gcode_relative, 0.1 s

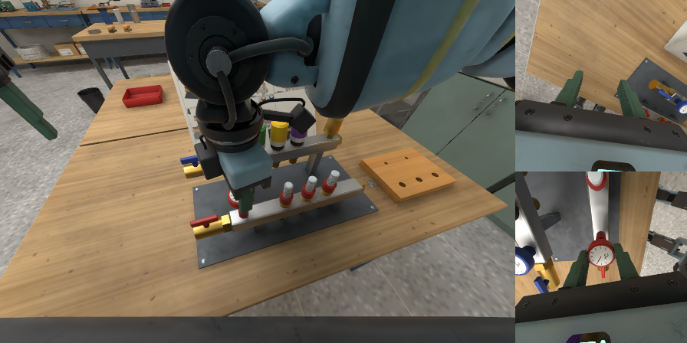R 373 30 163, 0 1 -100, -89 -45 0, 40. L 397 329 262, 0 0 -100, 57 -82 0, 56. Base. Head 0 49. Camera 209 0 407, 66 0 -75, 0 -100 0

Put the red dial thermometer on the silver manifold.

T1 G91 G1 X0.5 Y-0.9 Z-3.1 A0.0 B0.0 C0.0 S30.4
